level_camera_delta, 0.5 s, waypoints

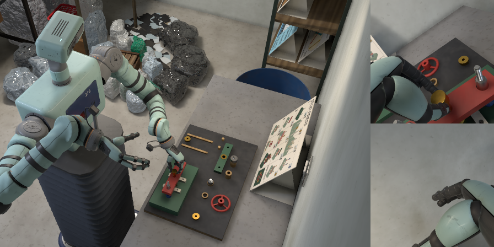R -112 946 737, 90 28 34, 33 9 -94, 81, tips 13 -10 103, 18 89 104, 3 90 105. L -26 1456 1020, -12 96 -25, -93 -2 38, 8, tips 14 -25 104, 13 -53 105, 5 -38 53. Base. Camera 1608, 1 75 66, 100 -1 0

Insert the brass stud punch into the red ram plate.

R500500501500500500500 L500523500500500500492t500486495i502514495m500500501 B501499500
